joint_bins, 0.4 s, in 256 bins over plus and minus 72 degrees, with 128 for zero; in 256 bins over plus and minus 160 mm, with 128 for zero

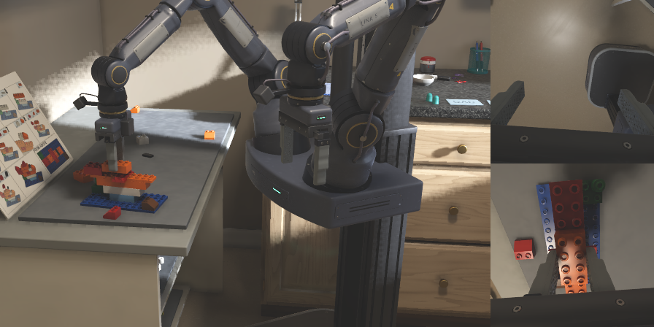R joints -23 46 -14 83 -12 57 57, 531 -107 113, 0 0 -100, -60 -80 1, 30. L joints -16 -9 -35 111 -26 72 -12, 301 391 241, 0 0 -100, 0 -100 0, 110. Torso joints 502. Base. Camera 833 1307 632, -39 -85 -34, -91 41 1

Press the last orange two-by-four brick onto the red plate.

129 129 128 129 129 126 128 1 128 128 128 128 128 128 128 255 128 128 128 128
